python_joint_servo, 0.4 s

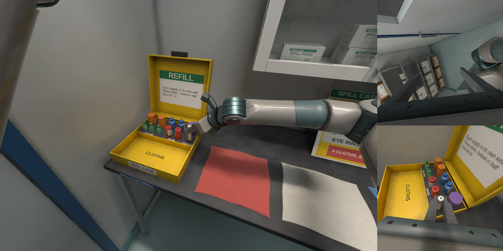R joints 92 38 -94 115 -122 49 46, 674 -25 99, 53 51 -68, 70 -72 0, 16. L joints 128 -5 5 91 10 100 74, 48 290 666, -63 24 -73, 63 -39 -67, 128. Torso joints 573. Base. Head -2 36. Camera 142 -4 513, 81 -3 -59, -4 -100 0
right.servo_j([1.604, 0.662, -1.647, 2.010, -2.137, 0.853, 0.807])
right.gripper.move(0.016)
left.servo_j([2.225, -0.090, 0.080, 1.594, 0.176, 1.737, 1.284])
left.gripper.move(0.128)
torso.move(0.573)
base.move(0.000, 0.000, 0.000)
head.move(-0.036, 0.629)

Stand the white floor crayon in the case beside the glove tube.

right.servo_j([1.590, 0.657, -1.648, 2.006, -2.153, 0.850, 0.811])
right.gripper.move(0.013)
